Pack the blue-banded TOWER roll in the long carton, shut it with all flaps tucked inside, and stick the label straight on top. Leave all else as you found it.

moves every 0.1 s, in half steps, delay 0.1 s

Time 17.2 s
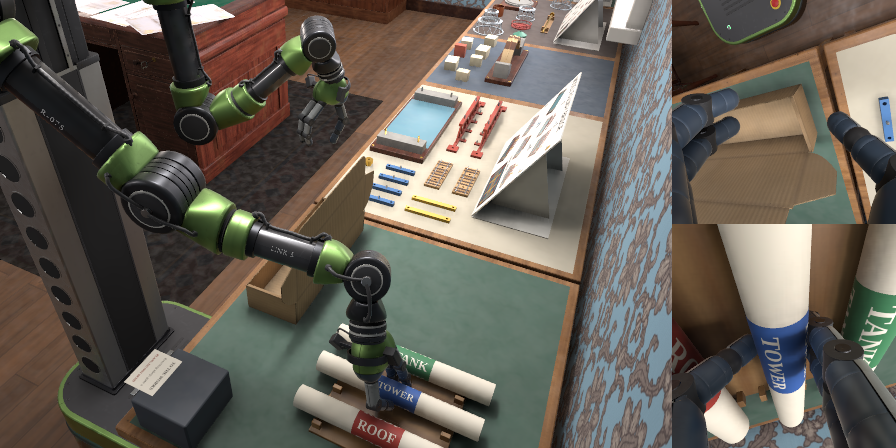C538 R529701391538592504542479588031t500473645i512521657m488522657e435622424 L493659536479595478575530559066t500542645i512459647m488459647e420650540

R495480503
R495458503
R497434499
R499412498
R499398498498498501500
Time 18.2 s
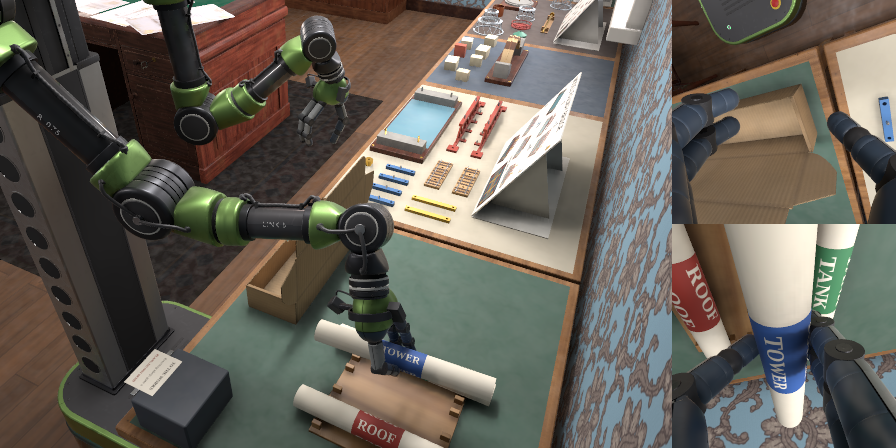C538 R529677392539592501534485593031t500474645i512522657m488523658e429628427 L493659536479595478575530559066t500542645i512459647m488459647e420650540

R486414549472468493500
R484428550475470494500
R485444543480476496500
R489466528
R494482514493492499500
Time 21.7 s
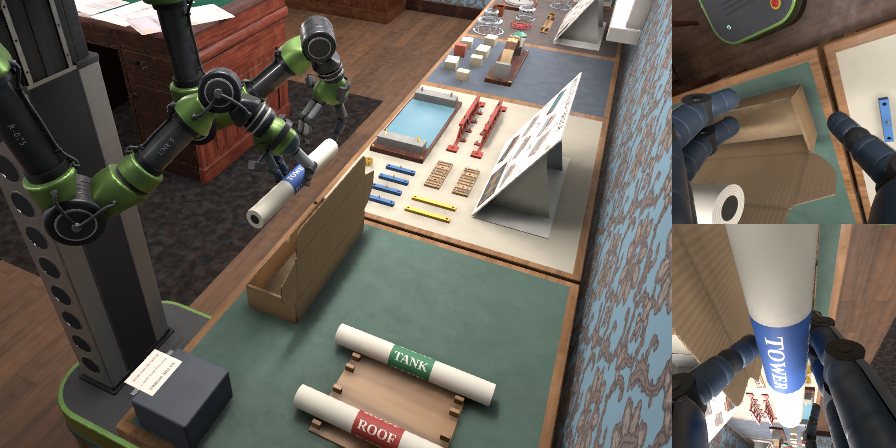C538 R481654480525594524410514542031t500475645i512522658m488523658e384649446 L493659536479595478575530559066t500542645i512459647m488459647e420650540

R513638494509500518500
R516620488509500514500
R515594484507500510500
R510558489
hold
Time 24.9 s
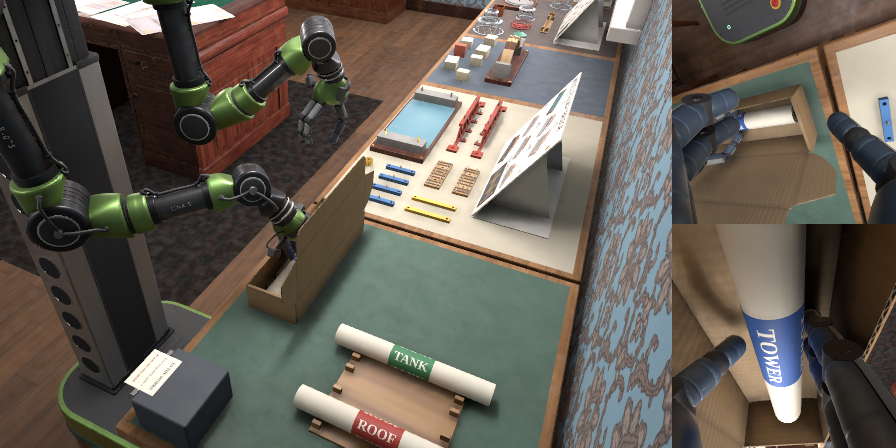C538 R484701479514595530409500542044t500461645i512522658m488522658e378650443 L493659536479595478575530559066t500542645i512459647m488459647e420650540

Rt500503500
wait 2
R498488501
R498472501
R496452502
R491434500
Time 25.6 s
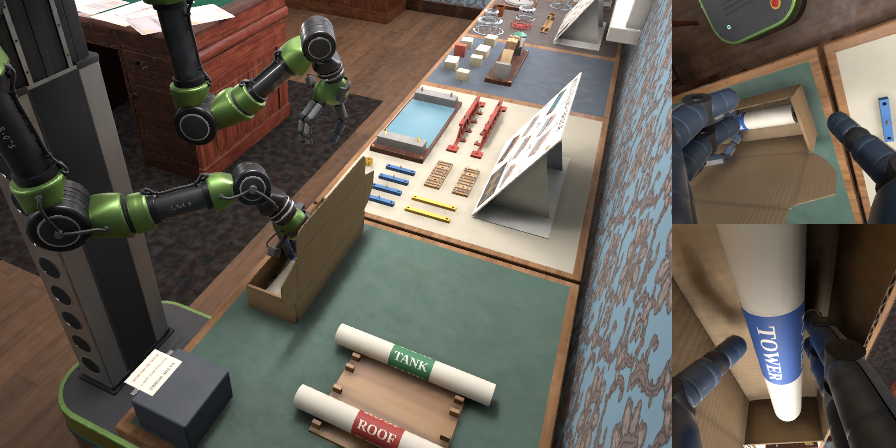C538 R484700479514595530409500542043t500463645i512523658m488523658e378650443 L493659536479595478575530559066t500542645i512459647m488459647e420650540

R476406492498500496500
R457382479497502495500t500499500
R436370455495512494500
R421374433495524498500
R415394406495540503500
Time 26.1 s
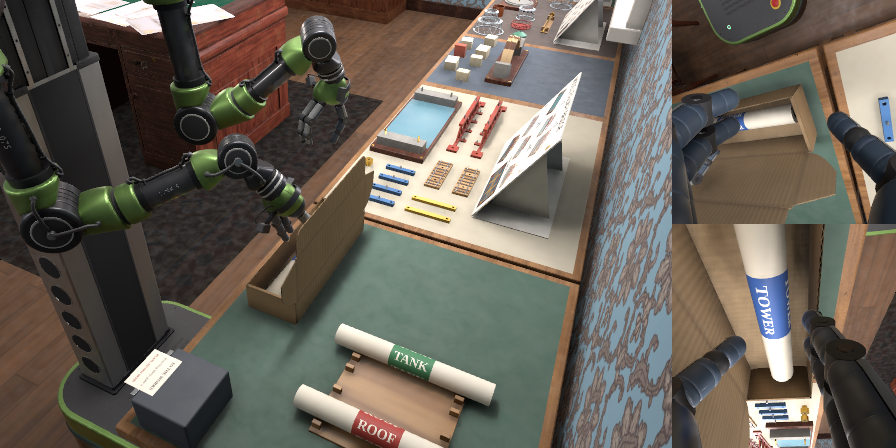C538 R480682476517594528410503543043t500462645i512523658m488523658e374650442 L493659536479595478575530559066t500542645i512459647m488459647e420650540

R415412383497554508500
R419434364498560510500
R425452357498560510500
R437470368498550510500
R450482391497540508500
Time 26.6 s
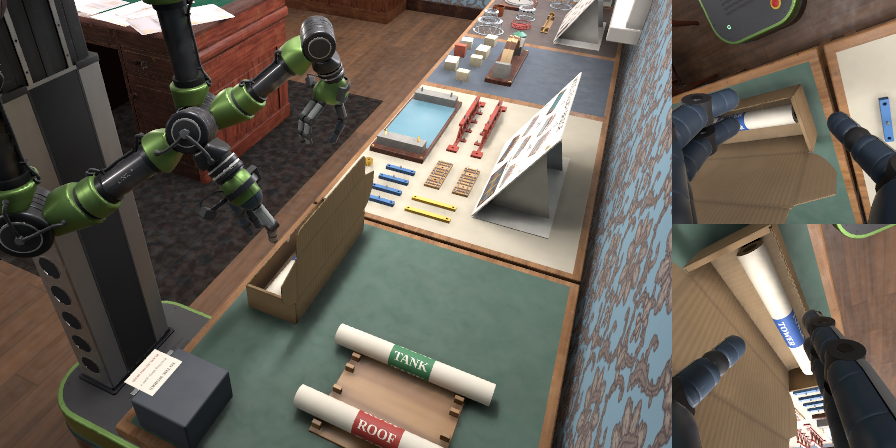C538 R464664453522596520429501570044t500462645i512523658m488523658e364650439 L493659536479595478575530559066t500542645i512459647m488459647e420650540

R468492429
hold
R493500486
R497500495498502501500
hold
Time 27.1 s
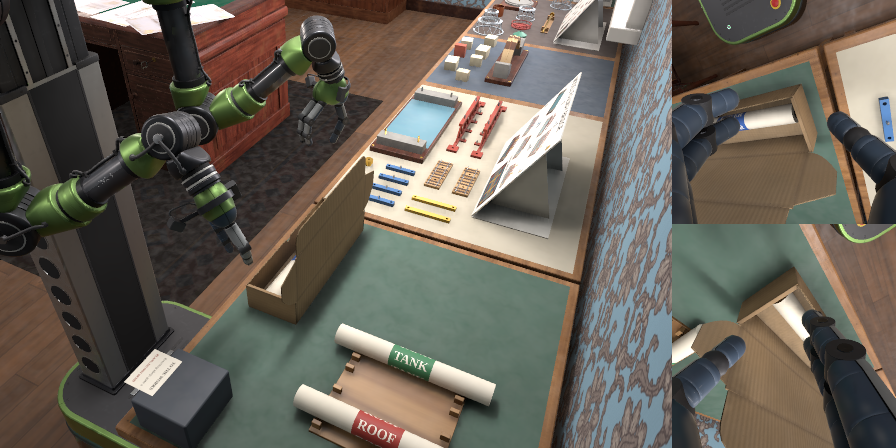C538 R457662439521596515442500581044t500462645i512523658m488523658e360650439 L493659536479595478575530559066t500542645i512459647m488459647e420650540

hold
Rt500497501i500502500m500503500
Rt500489503i500516500m500516500
Rt500477503i500528497m500528497
Rt500471500i500539493m500538493
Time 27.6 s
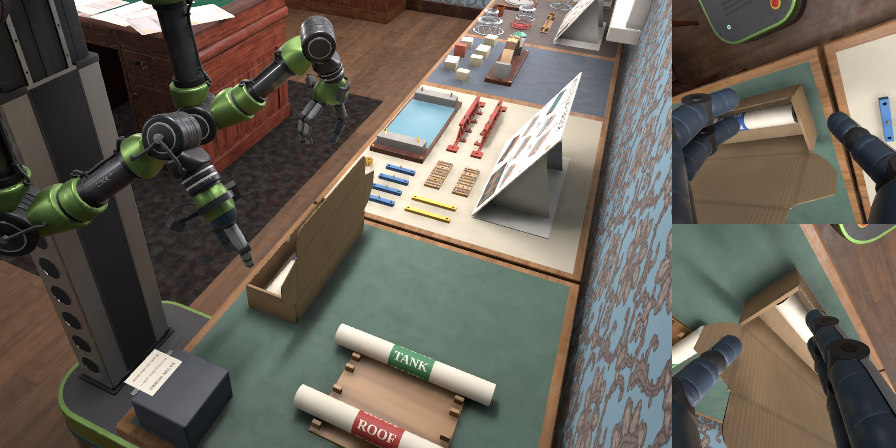C538 R457662439521597515442500582057t500456647i512529658m488530658e360650439 L493659536479595478575530559066t500542645i512459647m488459647e420650540

Rt500474498i500537490m500536490
Rt500483497i500529491m500528491
Rm500517493
hold
hold
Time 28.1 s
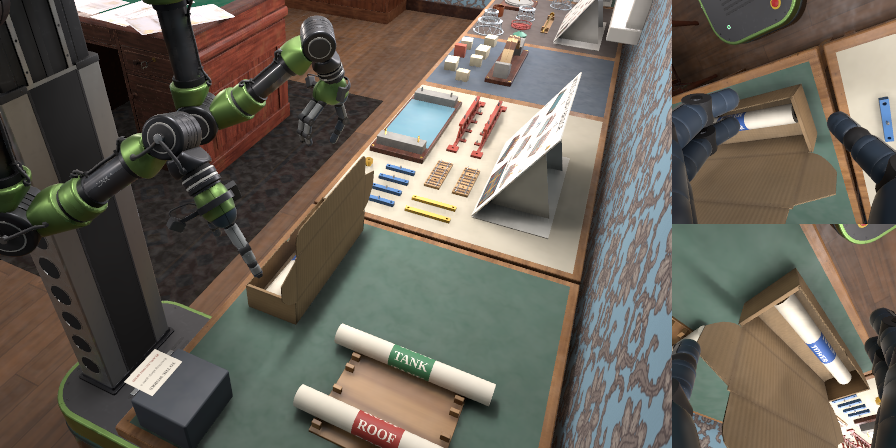C538 R458662439521597515442500582126t500425646i512572648m488572648e360650439 L493659536479595478575530559066t500542645i512459647m488459647e420650540

B498502500
Ri500501499 B491508500
B480517500
B469527499
L494498510497500499500 B461534499
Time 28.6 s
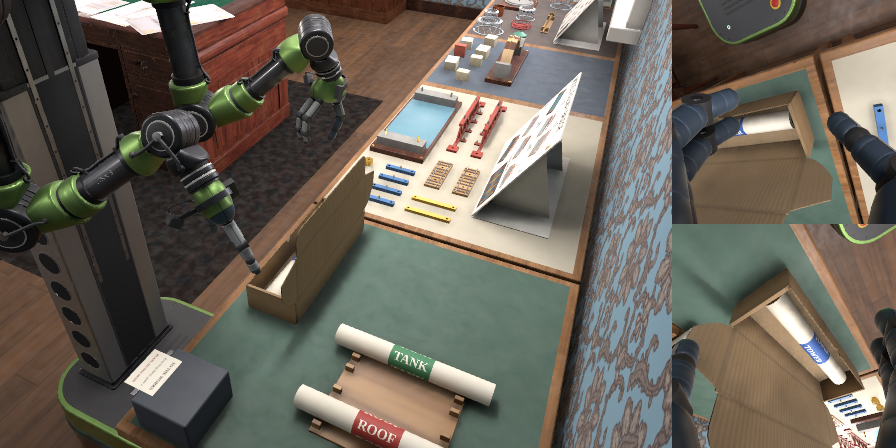C538 R455663444521597516442499582126t500425645i512574647m488574646e358650444 L490659541479595478575530559066t500542645i512459647m488459647e418650544

B455540499
B452542500
R502500499 L502500499 B451543500
B454541499
B458537499
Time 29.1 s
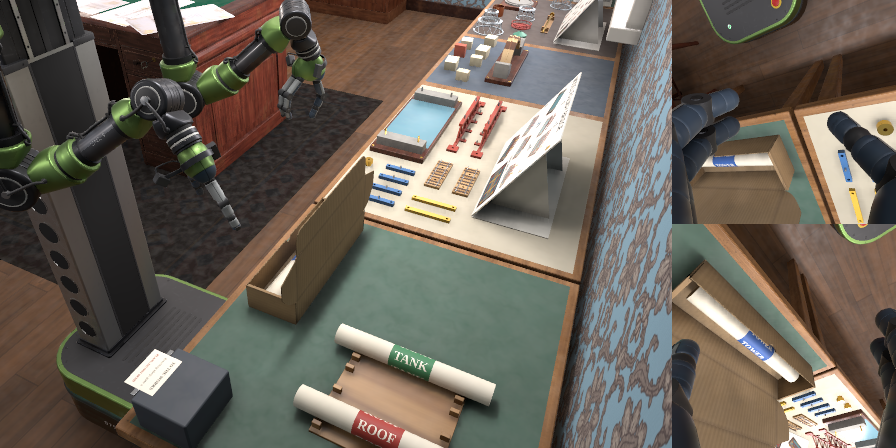C538 R442662474521597515443500582126t500425645i512574646m488574646e345650471 L477659571479595477575531559066t500542645i512459647m488459647e406650572

B465530499
B474522500
B485514500
L501500493
hold
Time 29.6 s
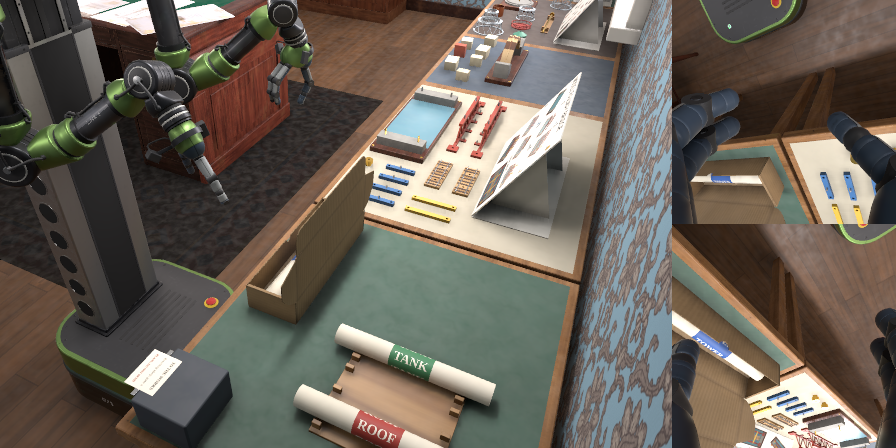C538 R434662491522597514443501582126t500425645i512574646m488574646e337650491 L469659588480595477575530559066t500542645i512459647m488459647e398650592

hold
hold
hold
hold
hold
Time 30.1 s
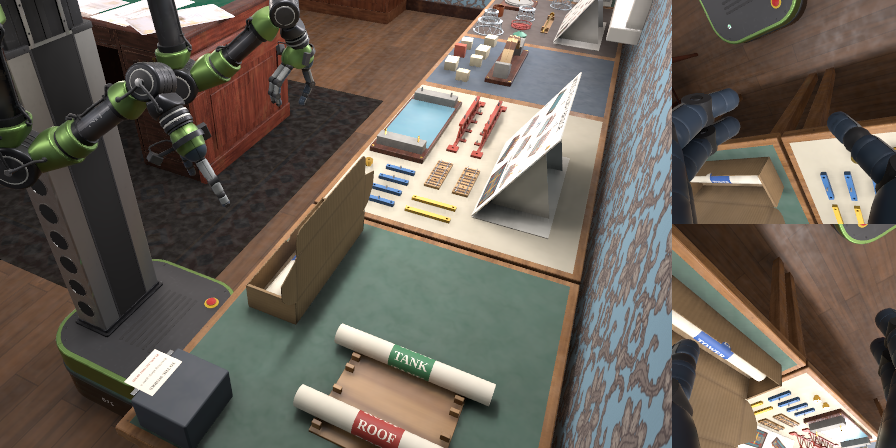C538 R434662490521597515443500582126t500425645i512574646m488574646e337650491 L470659587479595477575530559066t500542645i512459647m488459647e398650592

hold
hold
R511498477t500507500i500493500m500492500 L515498475499504498500t500493500i500507500m500507500
R526496454t500512500i500487500m500487500 L532498451500508496500t500488500i500512500m500512500
R551496422498498501500t500512500i500488500m500488500 L560498418501512493500t500488500i500512500m500512500
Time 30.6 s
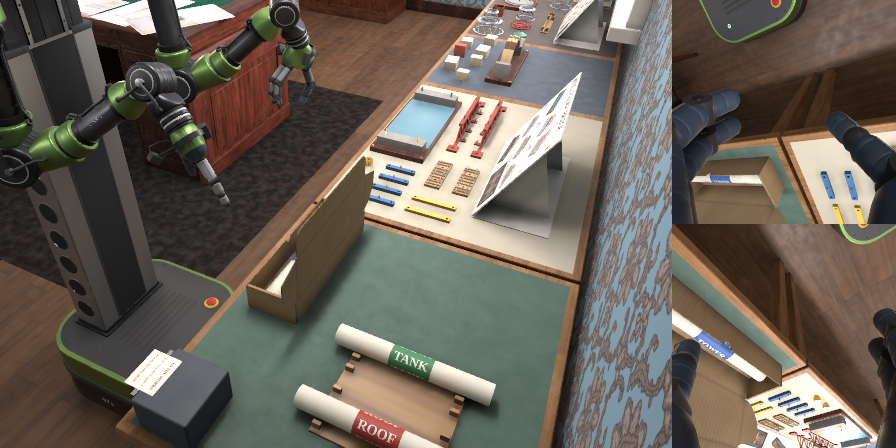C538 R435662489521597515443500582124t500428646i512570647m488570647e337650491 L471659586479595477575530558061t500539645i512461647m488461647e398650592

R568496398t500511500i500489500m500488500 L580500390500516491500t500488500i500512500m500512500
R580494381497498504500t500511500i500488500m500488500 L592500373499520489500t500488500i500512500m500512500
R583494373t500511500i500488500m500488500 L596500364498522487500t500492499i500506499m500506499
R585494372496498502500t500511500i500488500m500488500 L596498362497524486500t500498500i500503500m500503500
R584494375496496502500t500511500i500488500m500488500 L596498363497526484500t500496499i500504499m500504499
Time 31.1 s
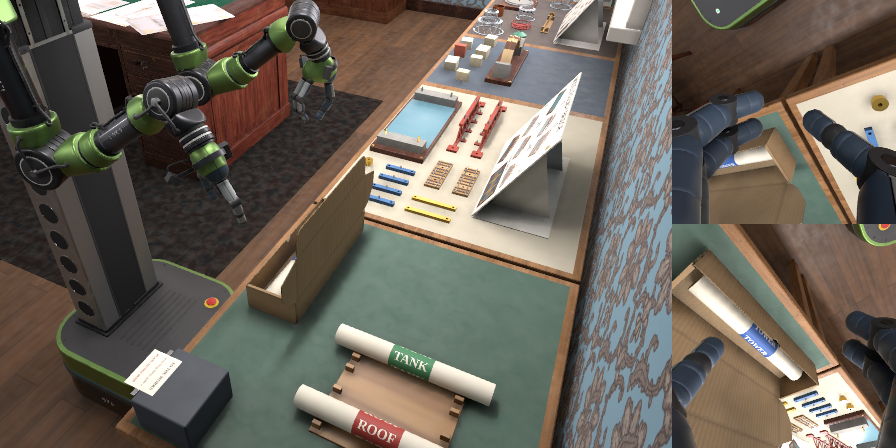C538 R450662468519597515442499581087t500446646i512551647m488551647e353650491 L488660564482596480584525549029t500522645i512477646m488477646e411648587

R583492378496496502500t500511500i500488500m500488500 L594498363498528483500t500485495i500512497m500513497
R585492377496496502500t500511500i500488500m500488500 L596498363498530481500t500497500i500502500m500502500
R586494378496498502500t500511500i500488500m500488500 L596498363498532481500t500488496i500509497m500509497
R585496383495496503500t500512500i500488500m500488500 L594500363496538478500t500507503i500496502m500496502
R579496393495496504500t500512500i500488500m500488500 L586502370498546472500
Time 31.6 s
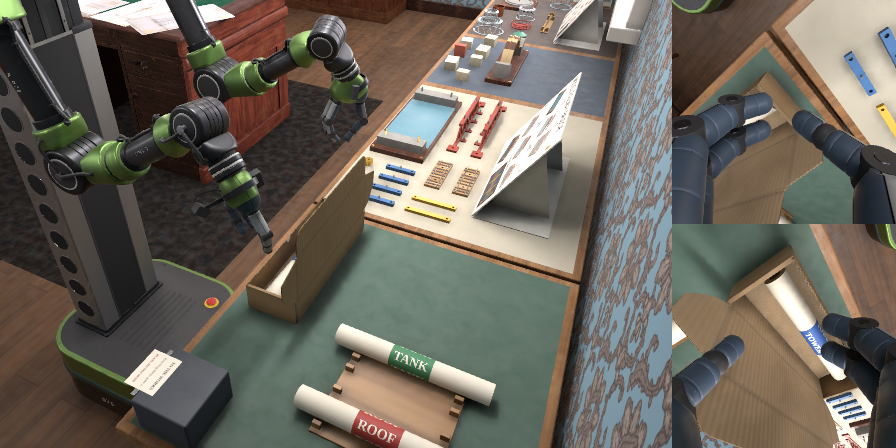C538 R467661444517598514439499580054t500462646i512535647m488534647e374645481 L507660536489598483594516530012t500513643i512484645m488485645e426642576

R569500409494494505500t500512500i500488500m500488500 L573506380497552470500
R549516441t500504499i500497499m500498499 L547522413497542475500t500504501
R529534473t500514495i500489497m500490497 L525540446498528483500
R514550497t500504500i500499500m500499500 L507554474m500499500
R508554507t500513496i500490498m500490498 L501556488
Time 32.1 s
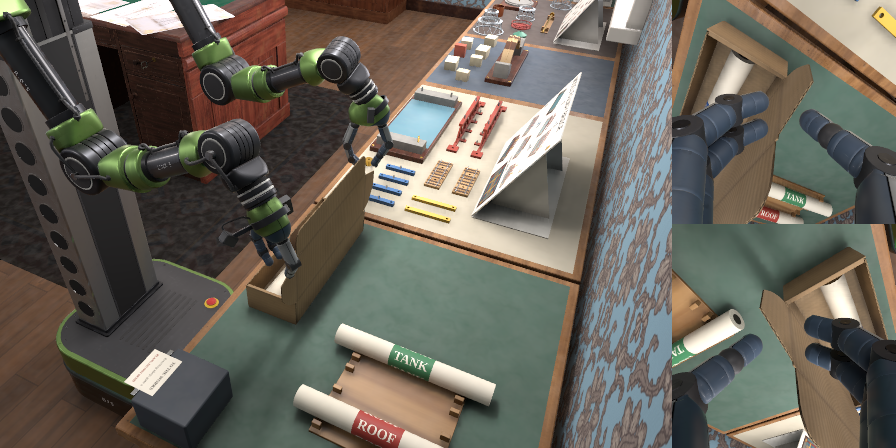C538 R479664429513598512437499578026t500478644i512521645m488521645e387638472 L519664517499599484600501503023t500521645i512480647m488481647e433638568

R504548509t500498502i500500501m500501501 L497548495
R505536506t500506498i500494499m500495499 L498538496
R502522504t500509497i500492498m500493498 L498522496
Rt500497501i500502501m500502501
Rt500494503
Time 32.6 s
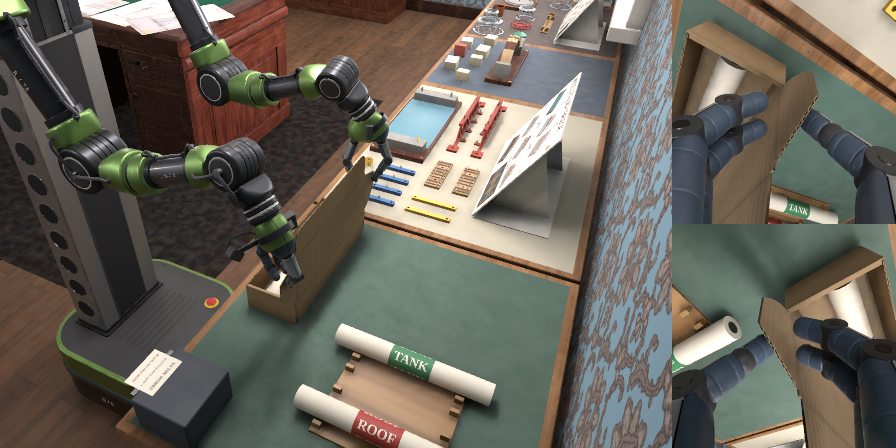C538 R480672430514598511437500578010t500487642i512514644m488514644e386639473 L520672515500599483600500502024t500521645i512480647m488480647e431639568

Rt500490504
Rt500496502m500503501
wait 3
R501498502 L499498503
hold
hold
L501500502
hold
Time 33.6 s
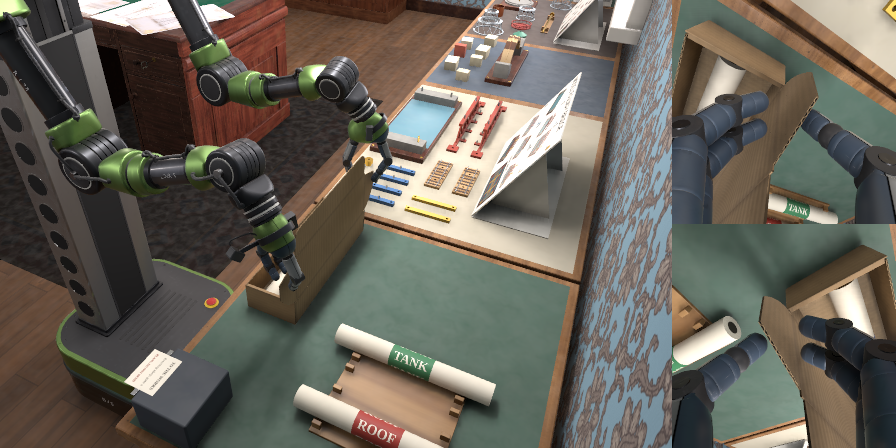C538 R480672430514598511437500578024t500479646i512519646m488520646e386639473 L520672515500599483600500502024t500521645i512480647m488480647e430639569

hold
L498498501
Rt500506499i500496500m500496500 Lt500495500i500505500m500505500
hold
Rt500506500i500495500m500495500 Lt500495500i500505500m500505500
Rt500505500i500495500m500495500 Lt500495500i500506500m500506500
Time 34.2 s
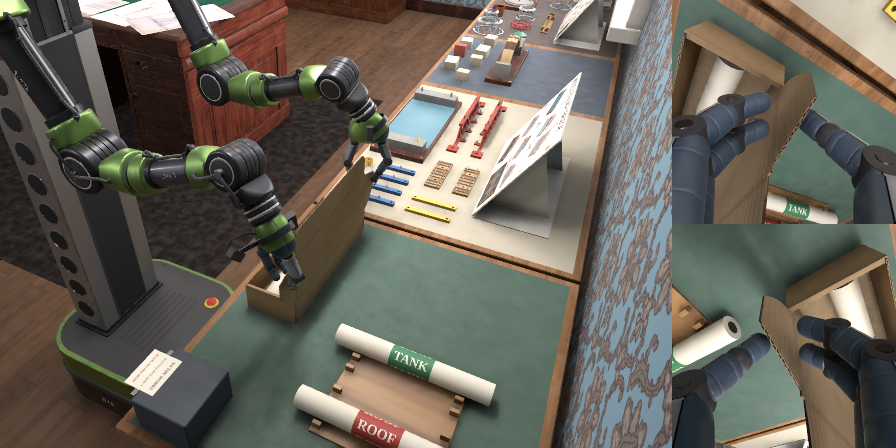C538 R480672430514598511437500578018t500482645i512517646m488518646e386639473 L520672515500599483600500502018t500518645i512483647m488483647e431639568

Rt500504500i500495500m500495500 Lt500495500i500505500m500506500
Rt500505500i500495500m500495500 Lt500495500i500506500m500506500
Rt500505500i500495500m500495500 Lt500495500i500506500m500506500
Rt500505500i500495500m500498500 Lt500500499i500506500m500501500
Rt500499500i500495500m500501500 Lt500499499i500503499m500502499
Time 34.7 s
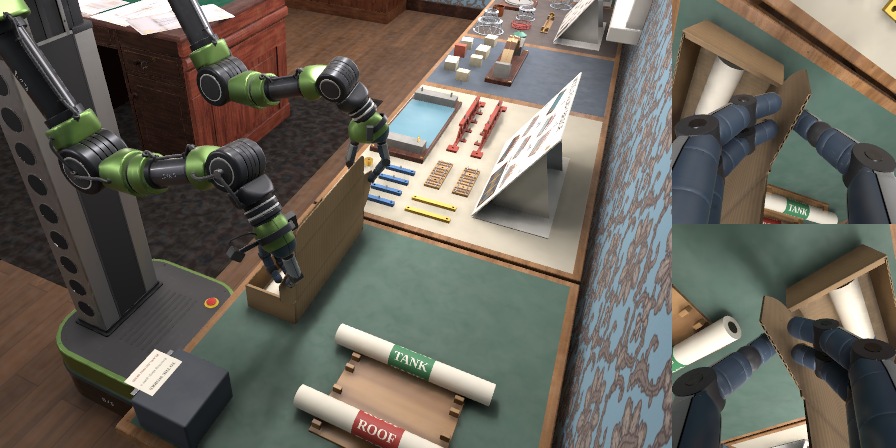C538 R480672430514598511437500578005t500488646i512511647m488512647e386639473 L520672515500599483600500502005t500512646i512490647m488489647e431639568

Ri500495500m500501500 Lt500488494i500508496m500511495
Rt500507497i500496498m500493498 Lt500476488i500516491m500520491
Rt500520490i500489493m500484493 Lt500470481i500521487m500526486
Rt500530482i500482488m500476488 Lt500473483
Rt500528481i500480488m500475486 Lt500474484
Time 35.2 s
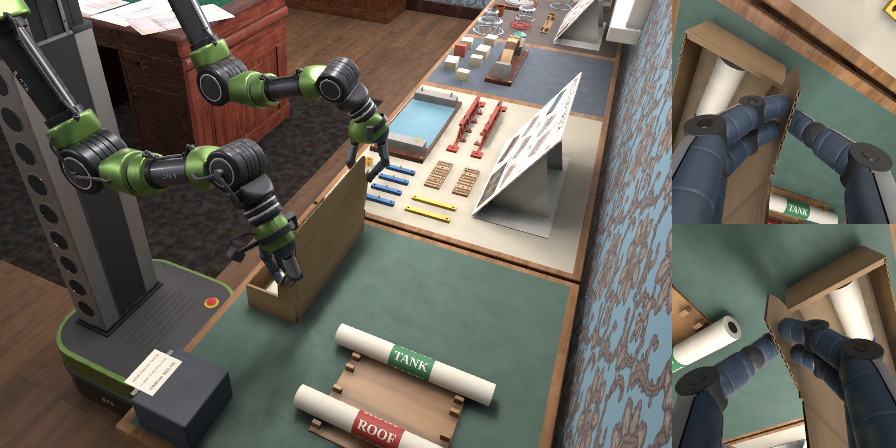C538 R480672430514598511437500578000t500492645i512504645m488511647e386639473 L520673515500599483600500502000t500508644i512496645m488492646e431639568

Rt500526483
Rm500476488
R498498501t500525484
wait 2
R492498506500514500500 L492498502499486498500
R488498512500528500500 L483498502499470498500
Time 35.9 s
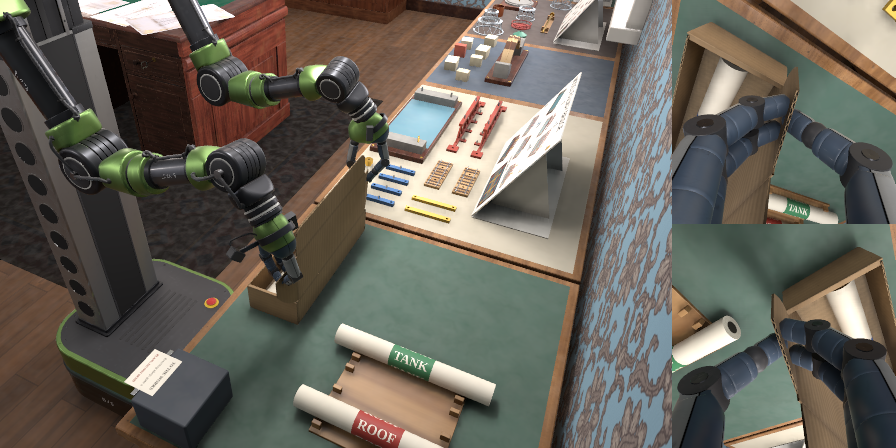C538 R480672430514598511437500578000t500494643i512504644m488509646e386639473 L520672515500599483600500502000t500507643i512496644m488492646e431639569

R486500518500548500500 L478500500499450498500
R486500522500564500500 L475502499500436500500
R489502523499574498500 L475502494500426500500
R493502523499578498500 L476502492499422498500
R495500522498580496500 L478500491498420496500t500475485i500521488m500522488
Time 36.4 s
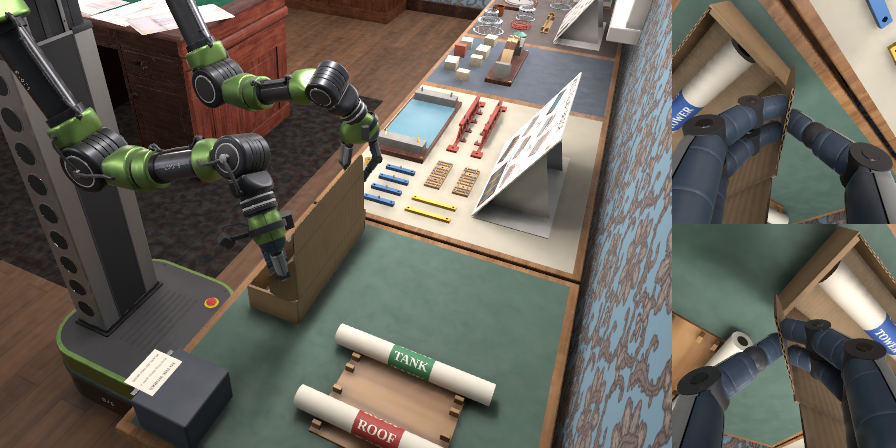C538 R478673433517598506469500595000t500494643i512505645m488508645e385640476 L516673515507598484592500538000t500507643i512496645m488494646e428640567

R496500524497580495500 L480500490497420495500
R496500524498580492500 L479500488495420494500
R494500525497580490500i500478488m500479489 L477500489493422490500
R493502526497578484500 L475502490489424486500i500522487
R487506528495574476500 L470506492484426481500
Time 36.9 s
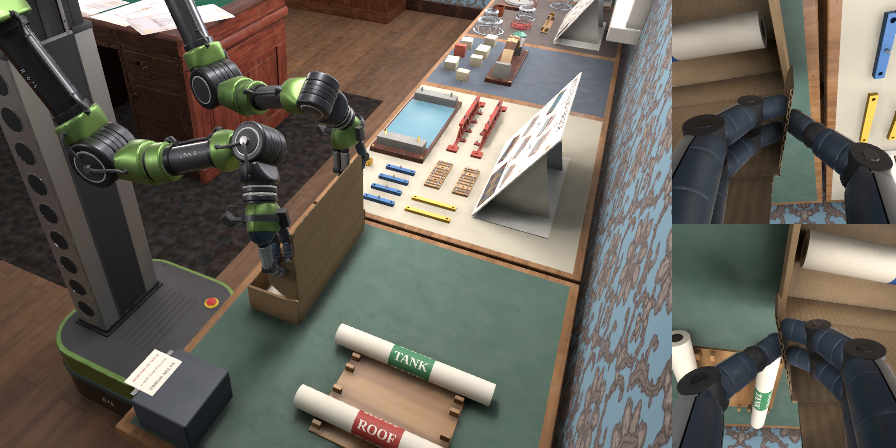C538 R477673437522597495523500597000t500493643i512505645m488507645e388639480 L513673514519597487559499580000t500507643i512496645m488494646e428638562

R479512530492564461500 L463514498474436470500
R468520531488552448500 L455520504468448458500
R461528530481534438500 L450528511465466446500
R456534528474518433500 L449536518465482437500
R455540522466500434500 L455542522471502432500
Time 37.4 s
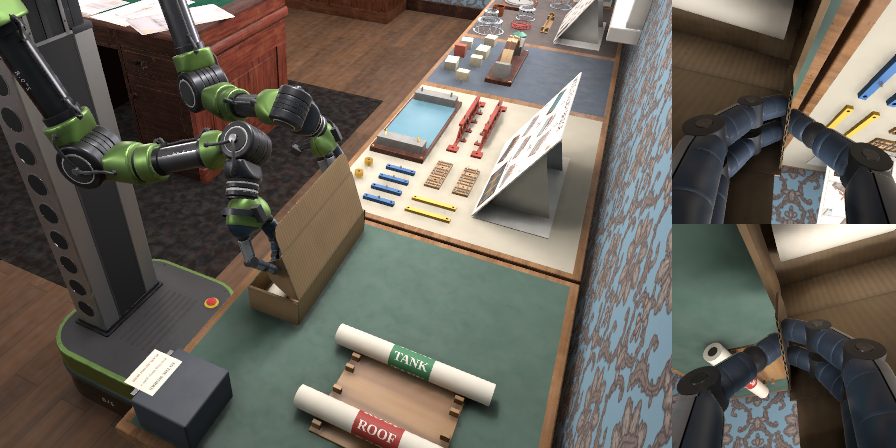C538 R473677442545586476557493582000t500493643i512505645m488507645e378644485 L506676514548586482526506596000t500508643i512496645m488494646e418643566

R459544516459486438500 L460546524479514430500
R463548511455480440500 L468550522485520427500
R468550511453480440500 L472554520485518427500
R474548510460486446500 L476552514484514435500
R481542511468490453500 L480546510485510447500
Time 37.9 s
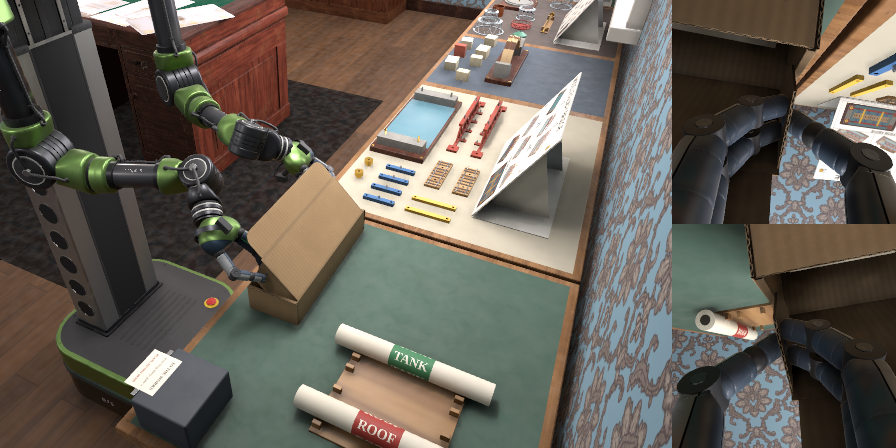C538 R467684443574555462549494587000t500493643i512505645m488508646e349650492 L501684517577555468535505594000t500507643i512496644m488493646e398650586

R488528508481494469500 L485532505488508466500
R494516505489496483500
Lt500476486i500523486
Rt500526485i500477487
hold
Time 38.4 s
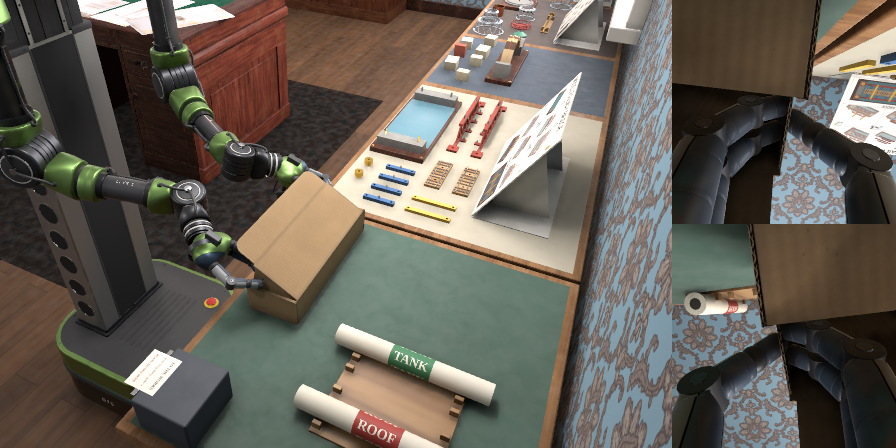C538 R465689444585533460544497590000t500493644i512505645m488507646e341650492 L499689518586533461541503591000t500508644i512496644m488494646e393650591

hold
Lt500487494i500512494m500511495
L498502501t500499500i500501500m500501500
Lt500501500i500499500m500499500
R499498503 Lt500502500i500497500m500497500
Lt500503499i500496499m500496499
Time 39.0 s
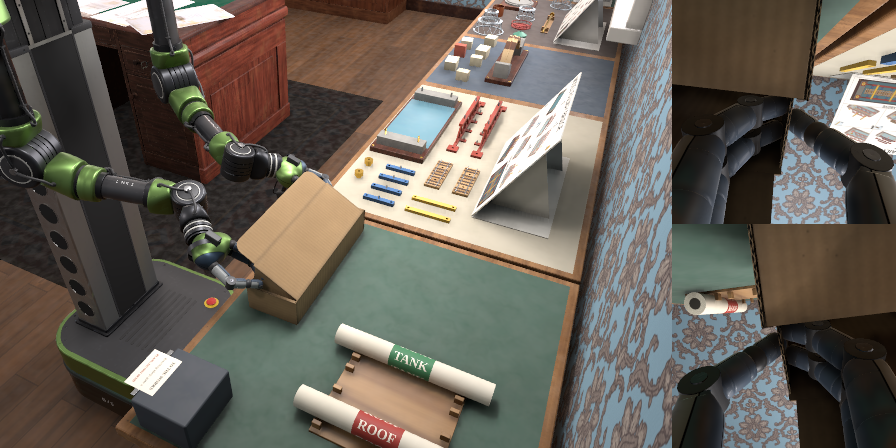C538 R465689444585533460544497590000t500493644i512505645m488507646e341650492 L499689518586533460541503591000t500509644i512495645m488493646e393650591

Lt500508500i500490500m500490500
Lt500510500i500490501
Lt500507501i500492502
Lt500502501i500495502
hold
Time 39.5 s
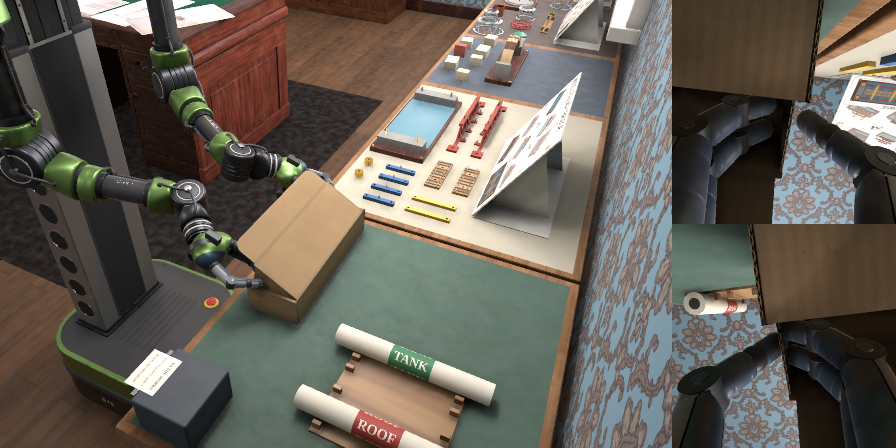C538 R465689445585533460544497590000t500493644i512505645m488507646e341650492 L499689518586533460541503591018t500519645i512485645m488484646e393650591

L492496502m500499500
L480492501
L465488506
L454482516
L451478546499500503500
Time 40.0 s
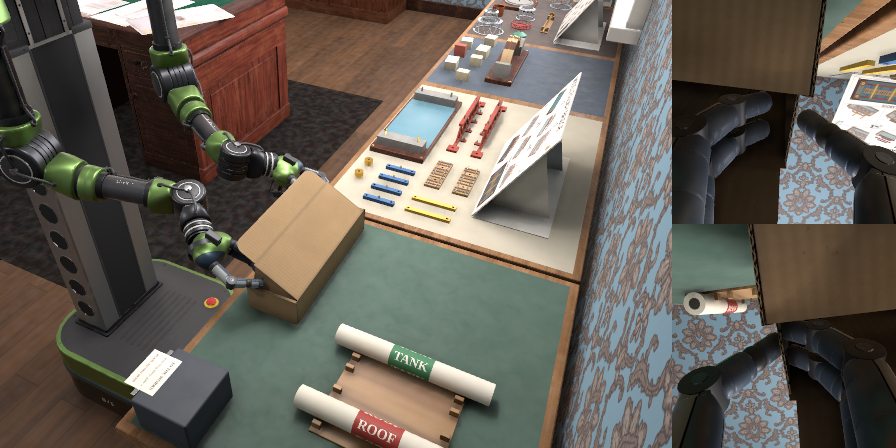C538 R465689445585533460544497590000t500493644i512505645m488507646e341650492 L496688518586533461541503591020t500519645i512483647m488482646e392650592

L459478584501502511500
L475474608500506522500
L494468607498510532500
L508456585497514539500
L514446562497514544500
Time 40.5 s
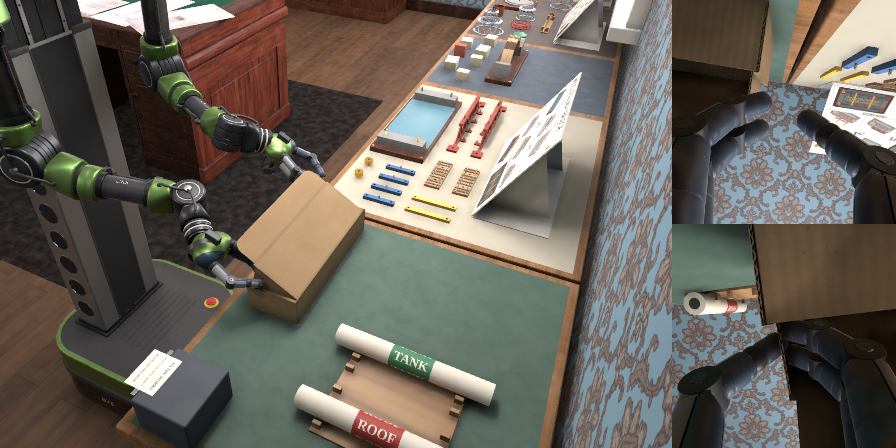C538 R465689445585533460544497590000t500493644i512505645m488507646e341650492 L490684535580543458543509590020t500519645i512482647m488482646e381649605

L517438539498516546500
L514438520498516546500
L516442501497518548500
L522444485497518548500
L529450473498518550500
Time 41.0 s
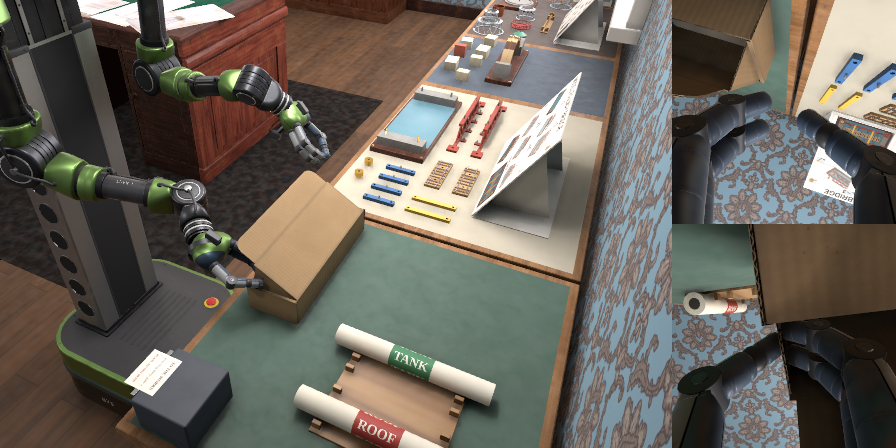C538 R465689445585533460544497590000t500493644i512505645m488507646e341650492 L493673541557564449547525585020t500519645i512482647m488482646e380649600

L535458463498518550500
L537470444499518547500
L537484415498516546500
L528498389498514541500
L515508366498512537500
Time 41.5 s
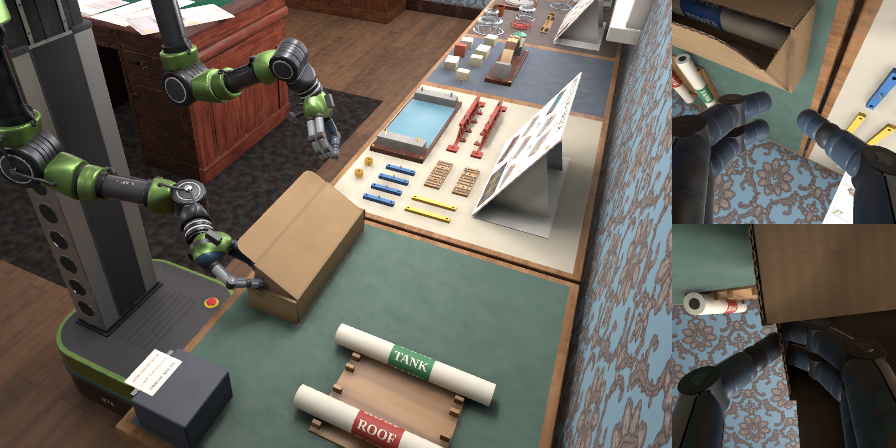C538 R465689445585533460544497590000t500493644i512505645m488507646e341650492 L499667532530576443546541579020t500519645i512482647m488482646e403649587

L500522358498510528500
L486538360
L478550382500504509500
L475550417
Rt500525485i500477486 L480542450
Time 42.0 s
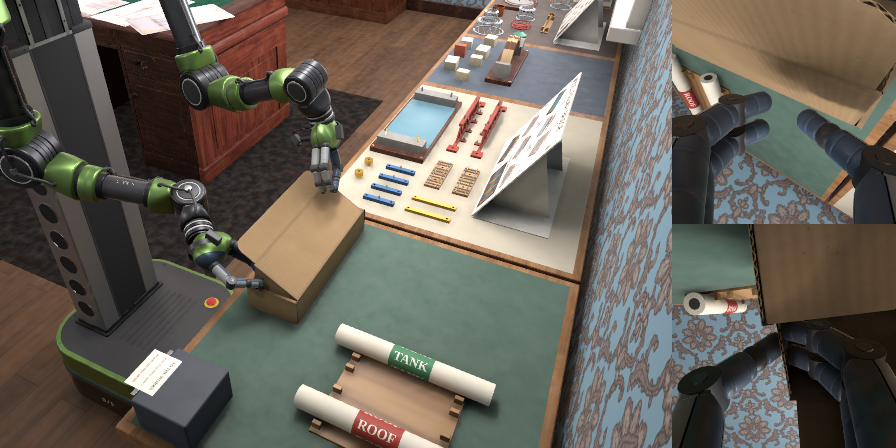C538 R465689445585533460544497590000t500493644i512505645m488507646e341650492 L499674503512580441542550576020t500519645i512482647m488482646e418645573

L484532477
L490522489
hold
Lt500501500
hold
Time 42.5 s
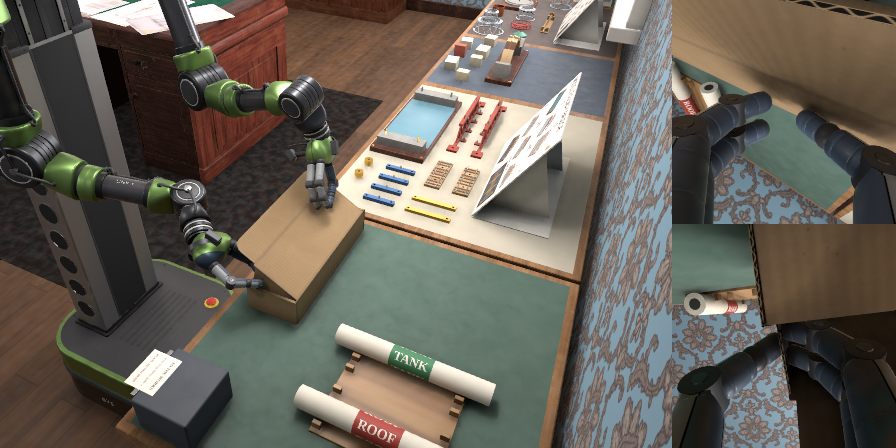C538 R465689445585533460544497590000t500493644i512505645m488507646e341650492 L497679498512580441542550576019t500518645i512482647m488482646e417644572

Lt500502501
hold
Rt500520489i500482490m500485492
Rt500507497i500493497m500495498 Lt500503501
Rt500499500i500501500m500501500
Rt500498500i500502500m500502500
Rt500497500i500503500m500503500
Rt500497500i500504500m500504500 Lt500504501
Rt500491500i500509501m500508500
Ri500509501
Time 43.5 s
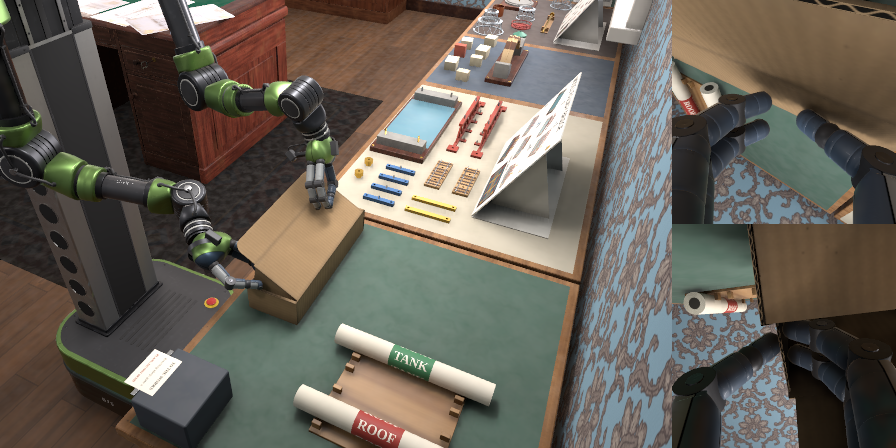C538 R465689445585533460544497590003t500489644i512508645m488510646e341650492 L497679498512580441542550576019t500518645i512482647m488482646e417644572

Rt500494501
Ri500504501m500503501
R496498502t500499501
R488496508
R478490515 L500502504
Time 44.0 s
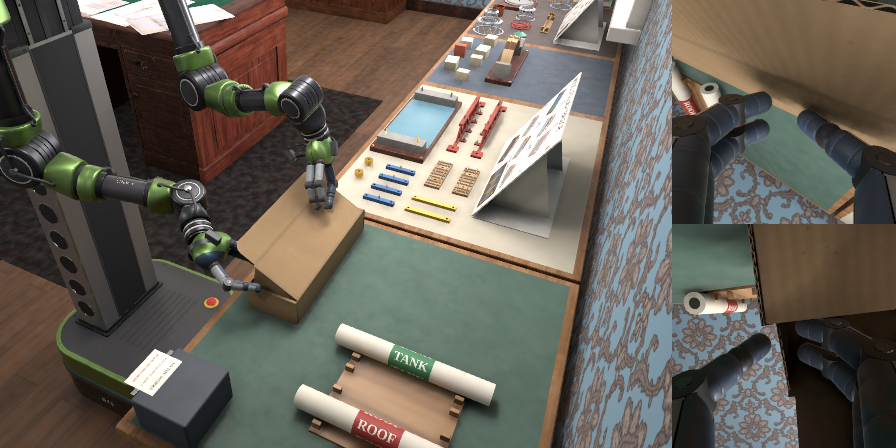C538 R465689445585533460544497590019t500481646i512517647m488518647e341650492 L497679498512580441542550576020t500519645i512482647m488482646e417644572

R460484519 Lt500504502
R443478516499496503500 L501500506
R421478489496488511500 L500500504
R406478461492478520500
R413478449486472527500
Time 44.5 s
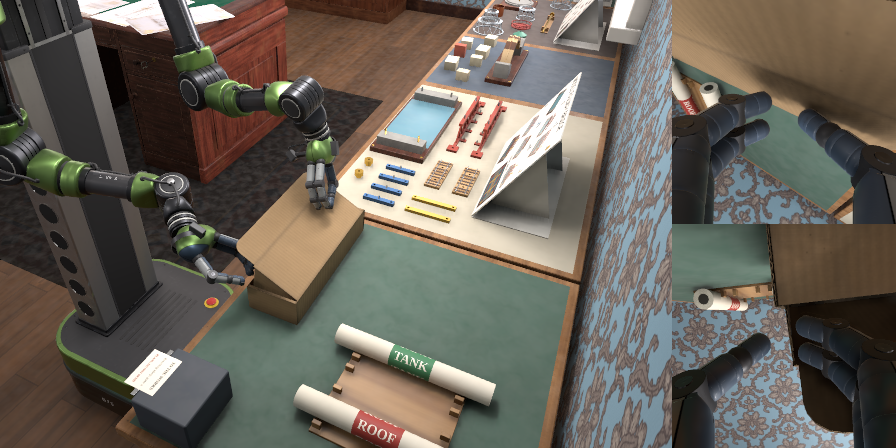C538 R455686446586535462541499591019t500481646i512518647m488518647e332649493 L497679499512580441542550576020t500520646i512482647m488482646e417644572

R433476453484466530500 L499502503t500503500
R458474465483464533500 L499506503
R475472472483464533500 L499508503
R489470477483464533500 L499512503
R498468477483464533500 L499514503
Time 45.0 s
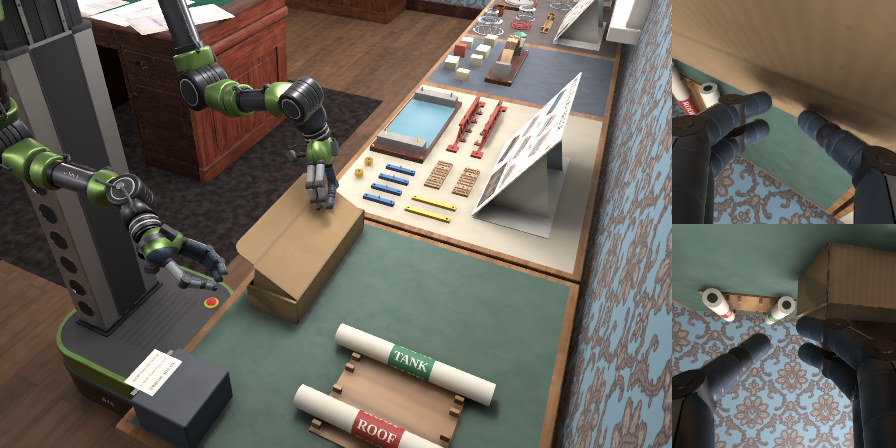C538 R444682438583551478517515597019t500481646i512518647m488518647e322646502 L497680499512580441542550576020t500519645i512482647m488482646e417644572

R508466471483464533500 L499516503t500503501
R516466470484464532500 L499518503
R522470472484468528500 L499518503
R522476476487474524500 L498518501
R515484486
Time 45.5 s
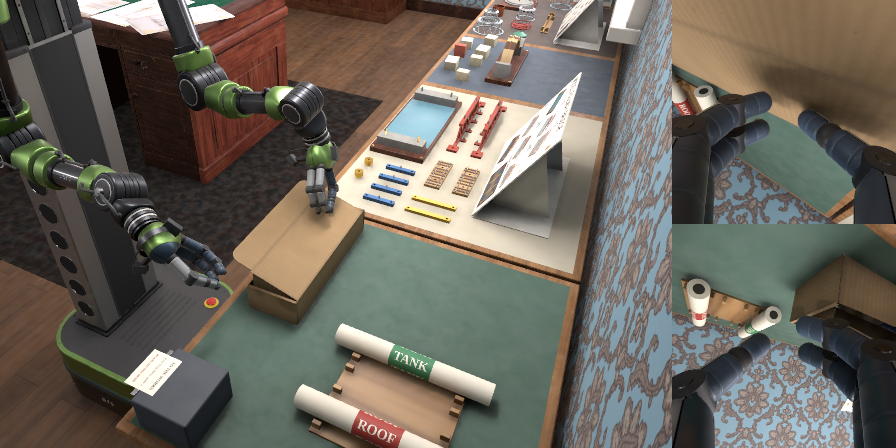C538 R446676433575566490490526596019t500481646i512518647m488518647e329648502 L497683499512580441542550576020t500519645i512482647m488482646e417645572

R507490492495492509500
Lt500502501
hold
hold
hold
R509494505497490508500t500492500i500508500m500508500 L500506500
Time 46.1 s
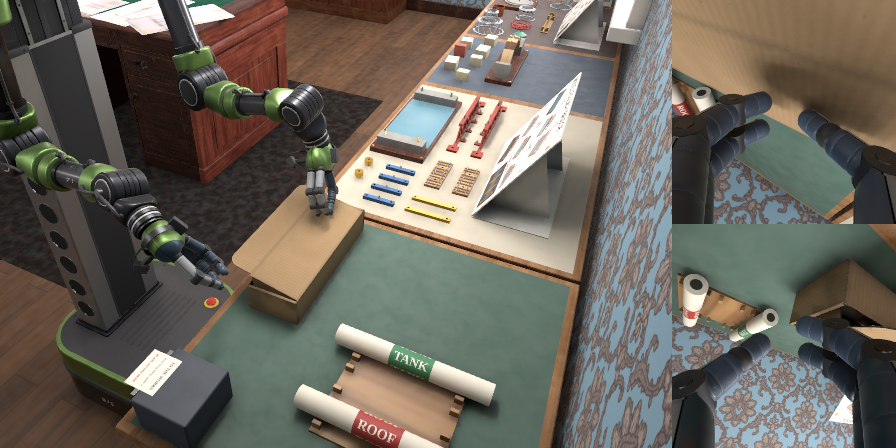C538 R448675431571570492483528595019t500481646i512518647m488518647e333649500 L497684499512580441542550576020t500519646i512482647m488482646e417645572

R521488507493480517500t500484500i500517500m500516500 L500510500t500502500
R538482515485466529500t500476500i500524500m500524500 L500516500
R552480524482458540500t500473500i500528500m500527500 L501518502
R560482537478450546500t500472500i500529500m500529500 L499520503
R566484550477448549500t500473499i500529499m500529499 L499518503
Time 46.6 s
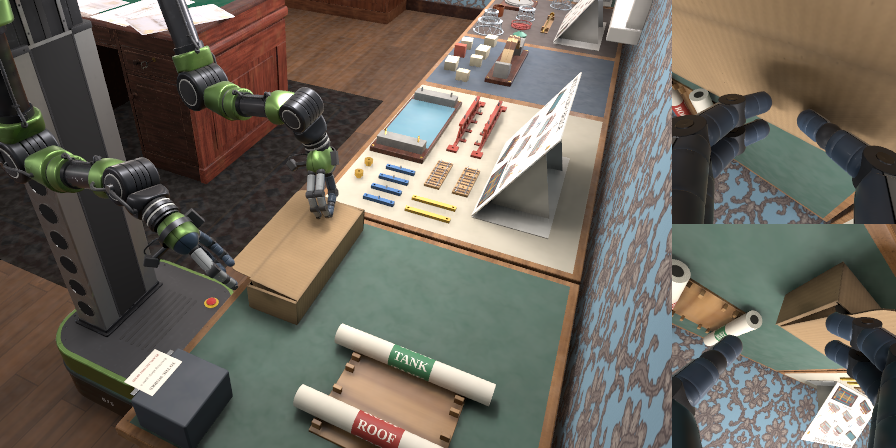C538 R453673434560580498462530588071t500455646i512543647m488543648e340650496 L497686499512580441542550576019t500519645i512482647m488482646e417645572

R571490563477446549500t500475500i500522500m500523500 L498514501
R574494575479446548500i500515500m500515500
R581506594480450545500t500491499i500509499m500510499 L498508501t500504502
R587516611481454543500t500497499 L498506501
R587530624483460537500m500502499 Lt500505502
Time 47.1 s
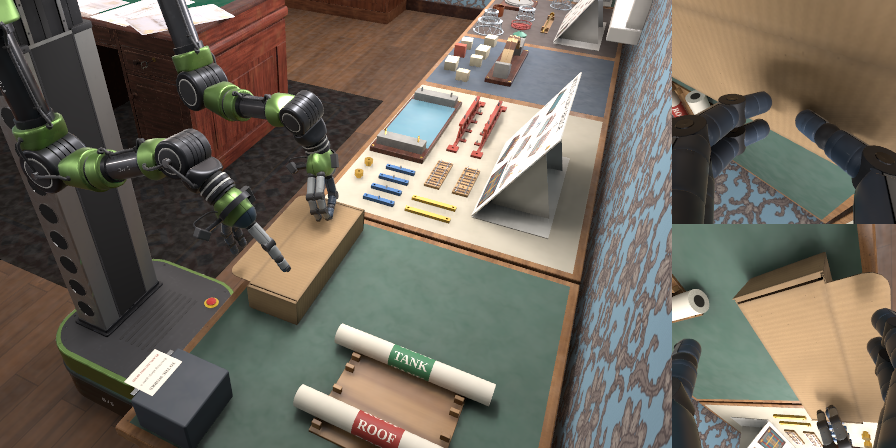C538 R468673448530595501426523563126t500426646i512572647m488573647e358649487 L497688499512580441542550576018t500517644i512482647m488482646e416645573

R583538629484464532500 Lt500506503
R569538615488472526500i500501500 Lt500507503
R553532595492478520500
R531522560 Lt500508503
hold
